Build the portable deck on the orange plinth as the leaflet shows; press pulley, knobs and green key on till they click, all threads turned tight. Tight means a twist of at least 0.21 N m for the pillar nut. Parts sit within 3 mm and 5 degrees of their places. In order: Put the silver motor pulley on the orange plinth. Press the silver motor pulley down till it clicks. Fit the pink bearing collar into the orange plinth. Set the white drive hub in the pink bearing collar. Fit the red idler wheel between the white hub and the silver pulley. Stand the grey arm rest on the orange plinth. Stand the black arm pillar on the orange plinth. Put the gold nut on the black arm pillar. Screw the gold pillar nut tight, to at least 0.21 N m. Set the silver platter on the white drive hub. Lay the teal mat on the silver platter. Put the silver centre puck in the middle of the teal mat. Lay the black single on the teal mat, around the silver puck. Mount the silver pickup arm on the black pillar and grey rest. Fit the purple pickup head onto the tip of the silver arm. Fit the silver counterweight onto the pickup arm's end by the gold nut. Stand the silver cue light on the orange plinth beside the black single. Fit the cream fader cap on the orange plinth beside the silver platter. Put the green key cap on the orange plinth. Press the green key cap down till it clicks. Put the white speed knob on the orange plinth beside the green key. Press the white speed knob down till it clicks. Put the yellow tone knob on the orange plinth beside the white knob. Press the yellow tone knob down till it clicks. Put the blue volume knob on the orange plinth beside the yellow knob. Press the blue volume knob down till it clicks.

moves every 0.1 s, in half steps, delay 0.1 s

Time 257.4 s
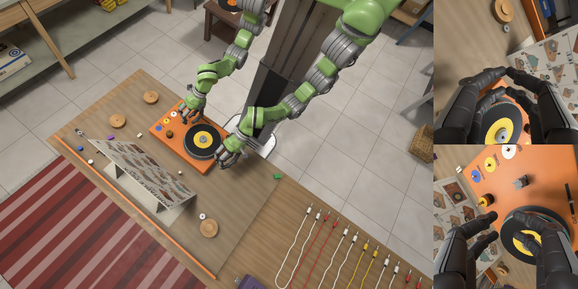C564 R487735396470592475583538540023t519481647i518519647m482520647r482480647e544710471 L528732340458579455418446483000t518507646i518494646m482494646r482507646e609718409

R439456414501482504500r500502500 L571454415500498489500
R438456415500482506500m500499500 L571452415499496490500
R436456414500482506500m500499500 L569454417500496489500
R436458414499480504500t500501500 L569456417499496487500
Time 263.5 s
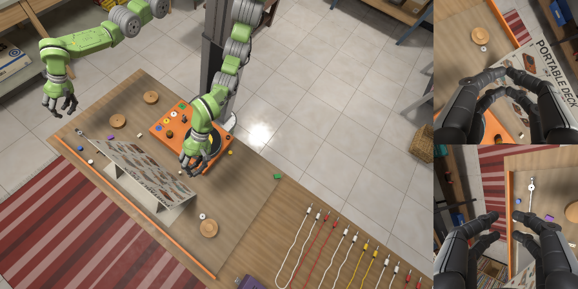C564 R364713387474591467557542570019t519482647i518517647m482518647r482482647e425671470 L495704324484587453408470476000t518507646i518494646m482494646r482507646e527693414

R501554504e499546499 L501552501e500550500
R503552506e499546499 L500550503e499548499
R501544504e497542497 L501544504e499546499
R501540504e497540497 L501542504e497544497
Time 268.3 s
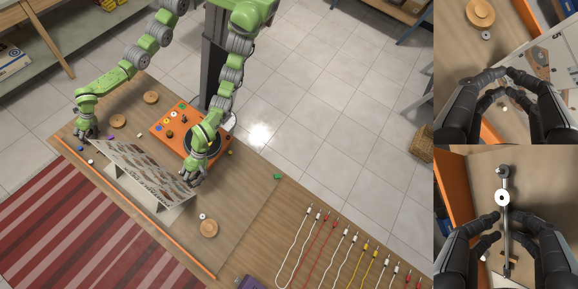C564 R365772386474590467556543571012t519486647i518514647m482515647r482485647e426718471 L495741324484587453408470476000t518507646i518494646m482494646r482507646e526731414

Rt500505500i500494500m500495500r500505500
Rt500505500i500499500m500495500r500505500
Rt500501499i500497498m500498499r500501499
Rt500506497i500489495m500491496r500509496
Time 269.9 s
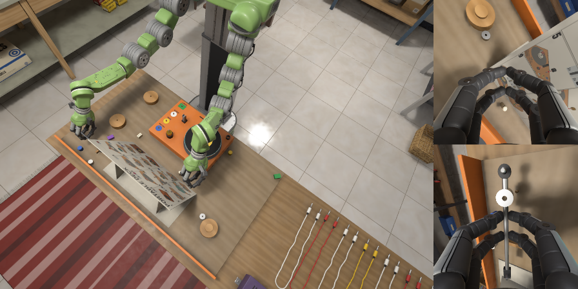C564 R365761386474590467556543571002t519492646i518510646m482510646r482492645e426714470 L495741324484587453408470476000t518507646i518493646m482494646r482507646e527731414

hold
hold
R501488504e499484496 L500488503i500504499e499488499
R501472504e499468496 L500472503e499472499
R500454503e499450496 L501454504e499456499
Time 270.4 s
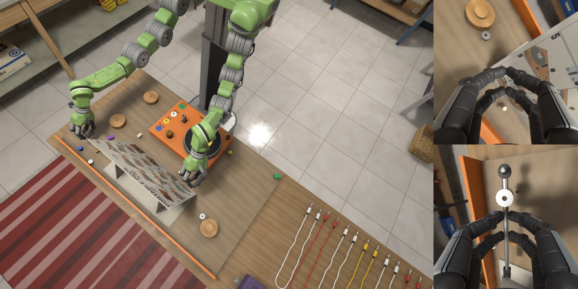C564 R365759386474591467556543571002t519492646i518510646m482510646r482492645e426711470 L495739324484587453408470476000t518507646i518494646m482494646r482507646e526728414

R501446504e499444496 L501446504e499448496
R501438504e499440496 L503438503e497444494
R501442504e499444496 L500440503e497444494
R501448504e499446496 L500446503e497448497
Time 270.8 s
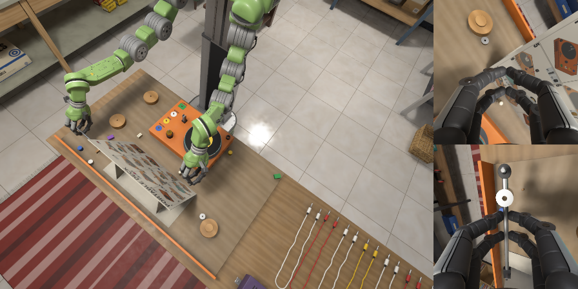C564 R365749386473590467556543571002t519492646i518510646m482510646r482492645e426703470 L496729324484587453408470477000t518507646i518494646m482494646r482507646e526720413

R501458504e499450496 L500458503e499454499
R501472504e499460496 L501472501e499466501
R501488504
hold
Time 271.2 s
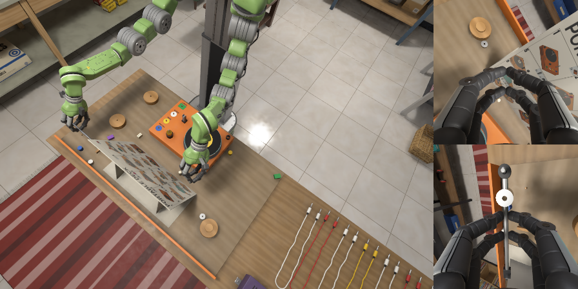C564 R365741386474591467556543571002t519492646i518510646m482510646r482492645e426694470 L496721324484587453408470476000t518507646i518494646m482494646r482507646e527711414

L500498503
hold
hold
R527494507504490501500
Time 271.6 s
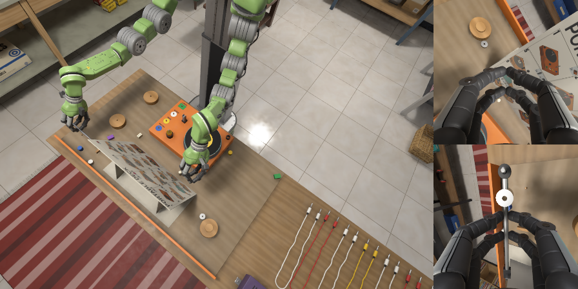C564 R365742386474591467557543571002t519492646i518510646m482510646r482492645e426694470 L495722323484587453408470476000t518507646i518494646m482494646r482507646e527711414

R555494510508480503500i500477488m500479489
R576494511514472503500
R583494513514468503500
R589494513514464503500
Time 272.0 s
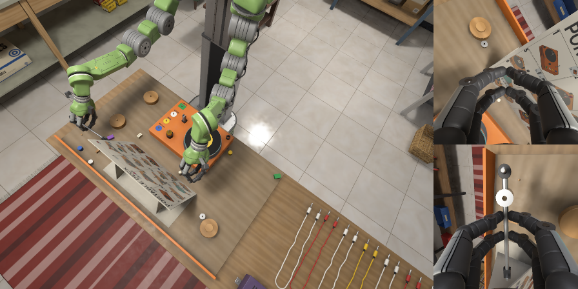C564 R376741387476592469545538581002t519492646i518510646m482510646r482492645e430697471 L495721324484587453408470476000t518507646i518494646m482494646r482507646e527711414

R591496514516464501500
R589494513516464501500
R589494513514464500500
R589494513514464500500
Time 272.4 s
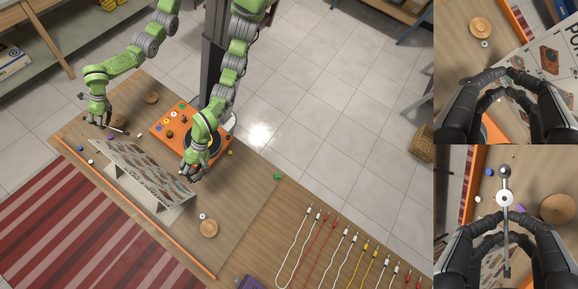C564 R394740389482595473522531593002t519492646i518510646m482510646r482492645e439701473 L496721323484587453408470476000t518507646i518494646m482494646r482507646e527711414

R589492513513462499500
R589494513513462499500
R588494514513462499500
R588494514510464499500
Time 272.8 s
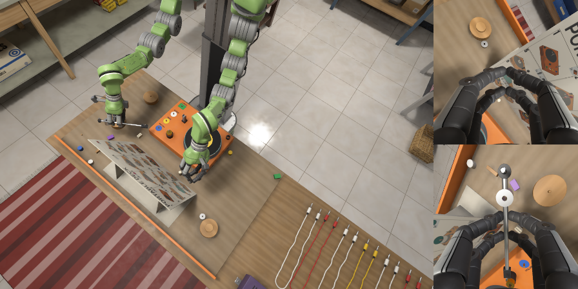C564 R413739391488597477497523597002t519492646i518510646m482510646r482492645e446702475 L496721323484587453408470476000t518507646i518494646m482494646r482507646e527711414

R589494513510462499500
R589496513511462497500
R589494513510462496500
R588494514507462496500r500516493
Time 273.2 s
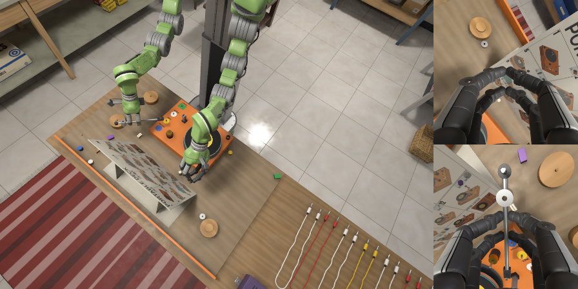C564 R431738394494598482472516595002t519492646i518510646m482510646r482492645e453701476 L496721323484587453408470476000t518507646i518494646m482494646r482507646e527711414

R588494514507462496500
R588494514507464496500
R586494513507464496500
R586496513507462496500
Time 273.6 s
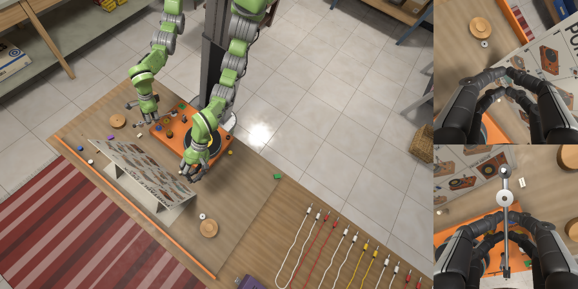C564 R449737396501599485448513585002t519492646i518510646m482510646r482491645e460700478 L496721323484587453408470476000t518507646i518494646m482494646r482507646e526711414

R586494513506462494500
R583494513504464493500
R578496513503466494500
R559508511501476496500
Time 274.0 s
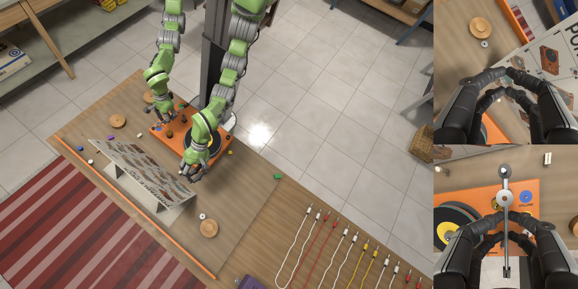C564 R467737398507599490428512569002t519492646i518510646m482510646r482491645e466698478 L496721323484587453408470476000t518507646i518494646m482494646r482507646e526711414

R540520508501486499500
R520518506
L499498504
R499498504500500497500
